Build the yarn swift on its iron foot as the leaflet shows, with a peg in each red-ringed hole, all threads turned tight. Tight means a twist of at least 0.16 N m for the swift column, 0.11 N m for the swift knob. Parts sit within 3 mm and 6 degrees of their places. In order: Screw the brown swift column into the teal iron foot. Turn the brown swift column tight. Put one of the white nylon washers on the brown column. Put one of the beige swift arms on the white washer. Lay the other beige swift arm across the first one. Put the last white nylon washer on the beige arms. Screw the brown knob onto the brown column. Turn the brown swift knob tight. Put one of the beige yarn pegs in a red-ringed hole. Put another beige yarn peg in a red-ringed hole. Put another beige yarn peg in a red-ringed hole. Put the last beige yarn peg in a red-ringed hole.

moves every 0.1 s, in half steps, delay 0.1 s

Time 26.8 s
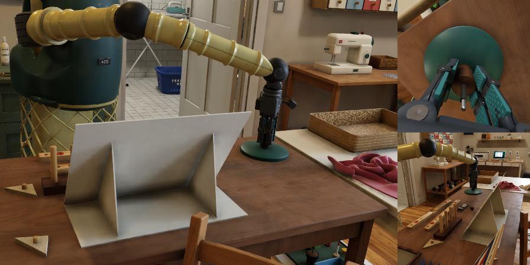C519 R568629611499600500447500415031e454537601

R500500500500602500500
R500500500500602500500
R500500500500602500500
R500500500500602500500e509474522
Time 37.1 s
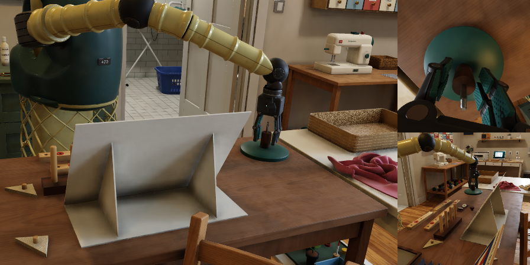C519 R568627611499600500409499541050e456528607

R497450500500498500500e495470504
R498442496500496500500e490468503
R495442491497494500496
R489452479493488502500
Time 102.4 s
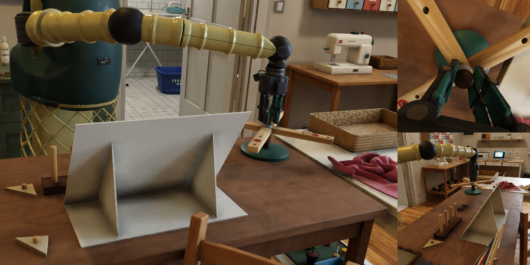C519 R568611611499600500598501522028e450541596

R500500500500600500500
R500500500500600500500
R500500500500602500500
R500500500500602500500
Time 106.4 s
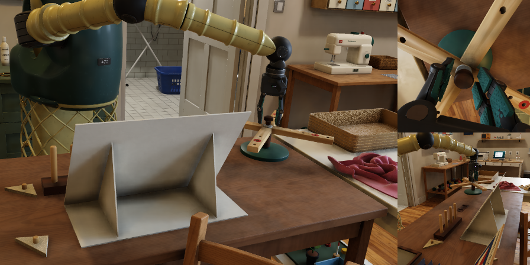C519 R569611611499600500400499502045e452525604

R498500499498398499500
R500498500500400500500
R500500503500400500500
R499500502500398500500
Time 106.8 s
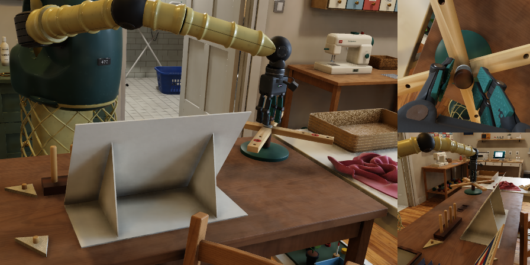C519 R569611611499600500435500424045e451531600

R498498499500398500500
R500500500500400500500
R502502501500400500500
R500500500500400500500
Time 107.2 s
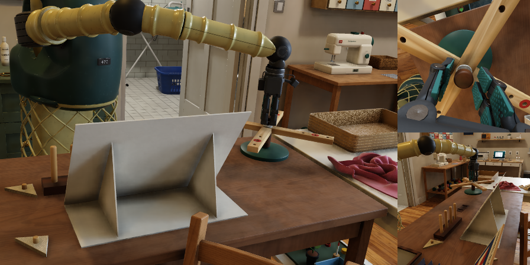C519 R568611611499600500498500400045e451534598

R500498500500400500500
R499500502500400500500
R500500500500400500500
R500500500500398500500
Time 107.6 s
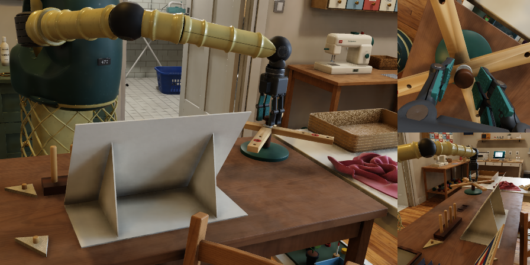C519 R568611611499600500575501434045e450539596

R500500500498400499500e501504498
R499500502500400500500
R499498502500398500500
R500500500500400500500
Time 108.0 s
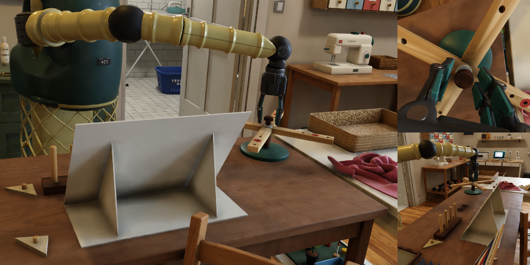C519 R568611611499600500600501506045e450540595

R501500498500400500500
R500498500500400500500
R500500500498398499500
R500500500498400499500
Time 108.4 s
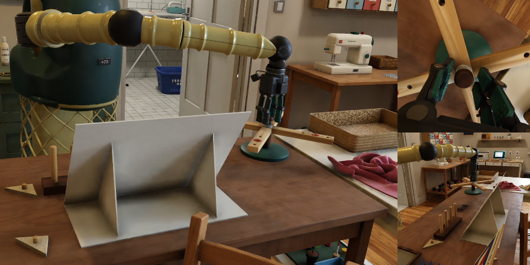C519 R568611611499600500574500567045e450543595

R499500502500400500500
R499498502499418502500
R500500500500442500500
R502500501500468500500
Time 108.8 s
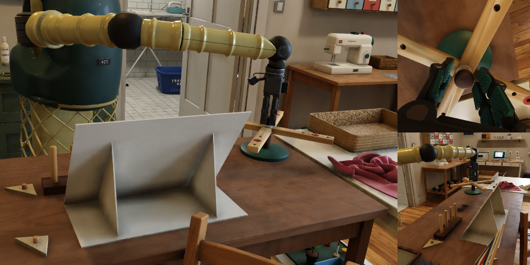C519 R568611611499600500511500599045e450545594

R500500500
hold
R500498500500500500460
R500500500500500500460
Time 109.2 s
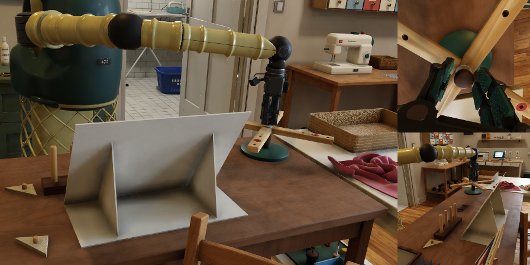C519 R568611611499600500506500600045e450545594

R500500500500500500460
R499500502500500500469
R500500500500504500500
R500500500500520500500
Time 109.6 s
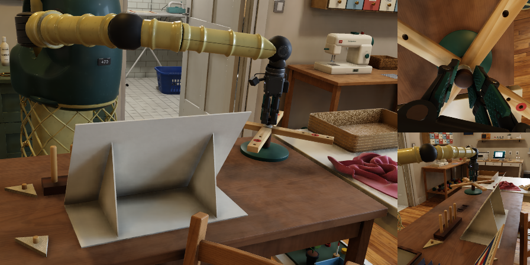C519 R568611611499600500507500600028e450545594

R500500500500542500500
R500500500500568500500
R500500500500590500500
R500500500500600500500
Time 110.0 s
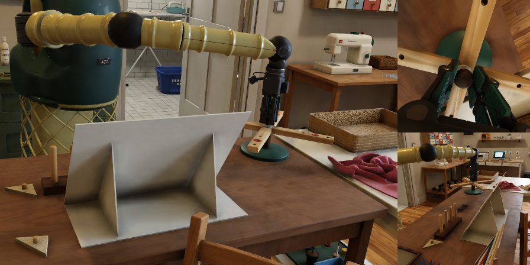C519 R568611611499600500554500584028e450544595

R500500500500600500500
R500500500500600500500
R500500500500600500500
R500500500500600500500
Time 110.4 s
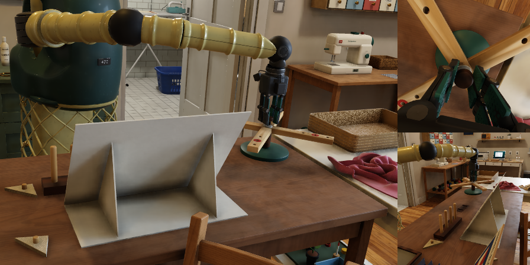C519 R568611611499600500595501532028e450542595

R500500500500600500500
R500500500500600500500
R500500500500602500500
R500500500500602500500
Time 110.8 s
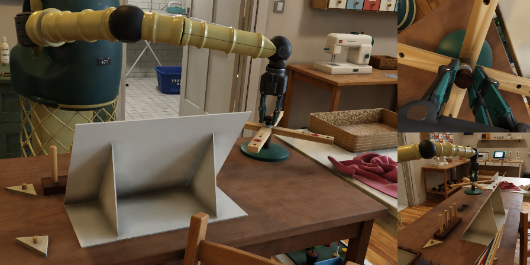C519 R568611611499600500585501447028e450539596

R500500500500600500500
R500500500500600500500e500478507
R500500500500600500500
R500500500500602500500
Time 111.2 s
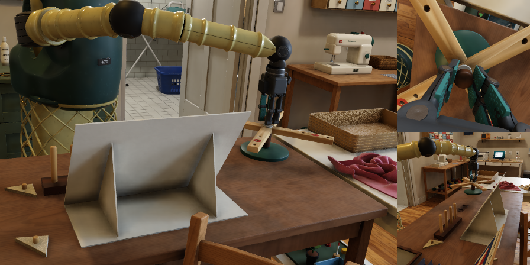C519 R568611611499600500533501406028e451536597

R500500500500602500500
R500500500500600500500
R500502500500600500500
R500502500500602500500
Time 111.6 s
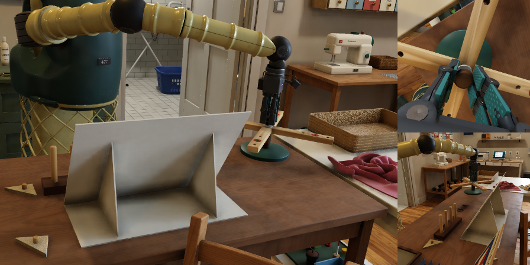C519 R568611611499600500457500410028e451532599

R500502500500602500500
R500502500500602500500
R500502500500600500500
R500502500500600500500
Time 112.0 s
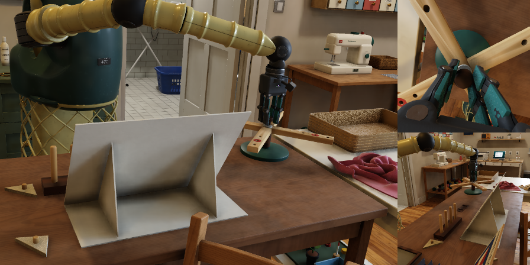C519 R568611611499600500406499466028e451529601

R500502500500600500500
R500502500500600500500e505474519
R500502500500600500500
R500502500500600500500
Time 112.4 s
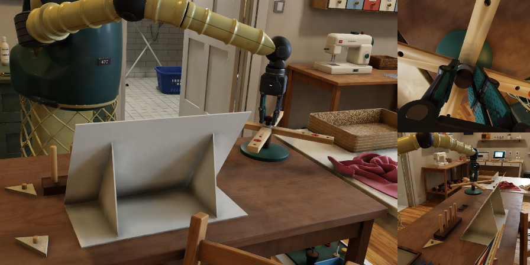C519 R568611611500600500414499550028e452523605

R500502500500598500500
R500502500500582500500
R500502500500560500500
R500502500500532500500
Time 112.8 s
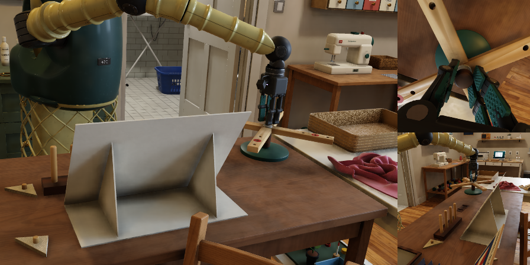C519 R568611611500600500459500591028e453519608

R500502500500510500500
hold
hold
R500502500500498500517
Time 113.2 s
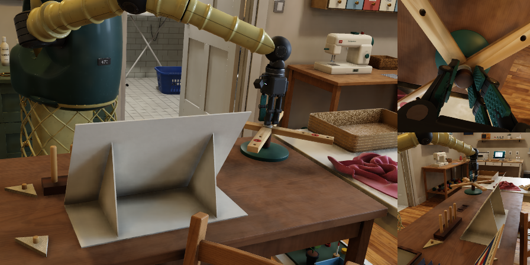C519 R568611611500600500464500593028e453519609

hold
hold
R500498503
R500498503500490500500
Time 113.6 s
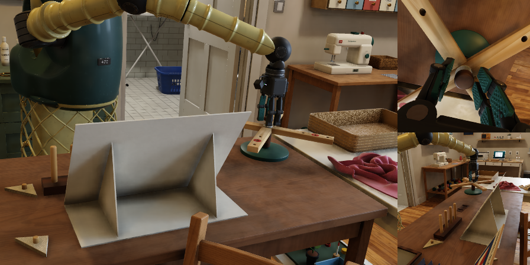C519 R568611611500600500463500593045e453519609

R500498500500470500500
R500500500500444500500
R500500500500420500500
R500500500500404500500
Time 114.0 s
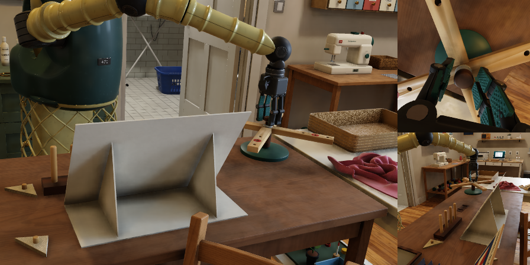C519 R568611611499600500430499571045e453522606

R498500499500400500500
R500500500500400500500
R500498500498400499500
R500500500498398499500
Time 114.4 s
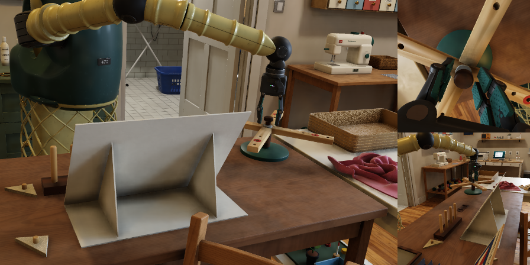C519 R568611611499600500401499511045e452525603

R500500500500398500500
R499500502500400500500
R499500502500400500500
R500498500500398500500
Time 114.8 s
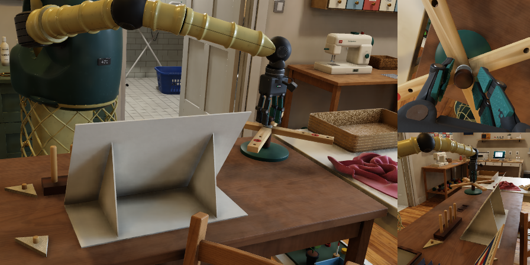C519 R568611611499600500428500430045e451531599

R500500500500400500500
R500500500500400500500
R500500500500400500500e501512496
R500500500500400500500
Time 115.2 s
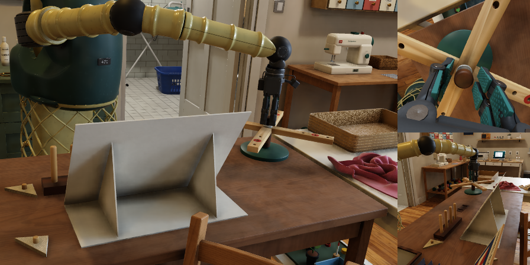C519 R568611611499600500498500400045e451534598

R500500503500398500500
R500500500498400499500
R500500500500400500500
R500498500500400500500
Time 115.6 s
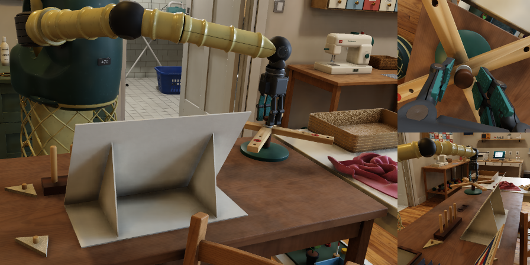C519 R568611611500600500561500421045e450537597

R500500503500398500500
R500500500500400500500
R500500500500398500500
R498498499498398499500
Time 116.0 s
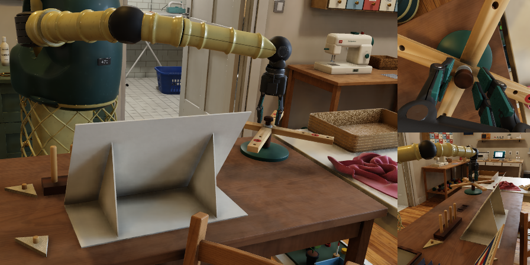C519 R568611611499600500600501496045e450541595

R500500500500398500500
R500500500500400500500
R499500502500400500500
R500498500500400500500
